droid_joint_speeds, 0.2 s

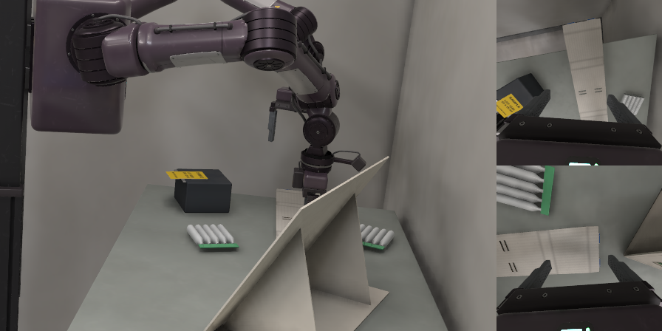R joints 106 30 -125 90 -60 14 -13, 531 -159 65, 1 6 -100, -30 -95 -6, 110. L joints 119 12 -129 77 -65 35 31, 575 107 178, 0 0 -100, 85 -52 0, 110. Torso joints 725. Base. Camera -77 -1720 617, 27 93 -26, 96 -26 10

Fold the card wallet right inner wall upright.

[0.01, 0.00, 0.00, 0.00, -0.01, 0.01, 0.00, 0.00, -0.39, -0.05, 0.09, -0.36, -0.06, -0.19, -1.96, 0.00, -0.006, 0.000, 0.000, 0.00]
